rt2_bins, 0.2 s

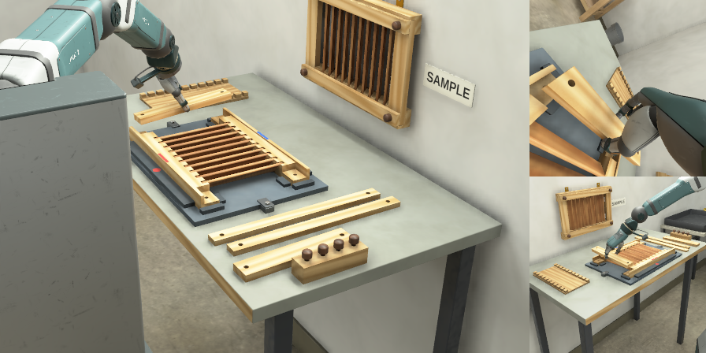R 650 -534 79, -10 -44 -89, 98 -17 -2, 26, tips 15 18 124, 15 74 125, 6 45 64. Base. Camera -928 158 763, 77 -45 -46, -50 -87 1

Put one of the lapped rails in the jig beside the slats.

0 128 128 127 128 128 128 227 128 128 128 128 128 128 128 128 128 128 128 128
